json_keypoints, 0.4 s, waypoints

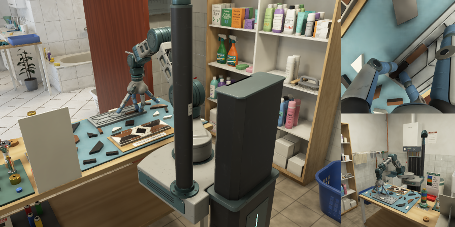R 617 -163 893, 0 3 -100, 99 -12 0, 12, tips 0 -15 157, 120 0 142, 0 16 158, -119 0 142. Base. Camera -563 653 1510, 68 -60 -42, -67 -74 -3
{"arm": {"points": [616.6, -166.7, 1012.8, 600.5, -160.9, 892.9, 632.6, -164.8, 892.8], "thumb": [0.0, -15.4, 157.0], "index": [119.6, 0.0, 142.1], "middle": [0.0, 15.9, 157.6], "ring": [-119.3, 0.0, 142.4]}, "base": [0.0, 0.0, 0.000]}

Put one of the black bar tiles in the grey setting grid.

{"arm": {"points": [616.5, -166.9, 1019.6, 606.6, -161.9, 899.7, 626.5, -164.2, 899.6], "thumb": [0.0, -14.4, 156.7], "index": [120.1, 0.0, 141.9], "middle": [0.0, 13.2, 156.6], "ring": [-119.3, 0.0, 142.6]}}
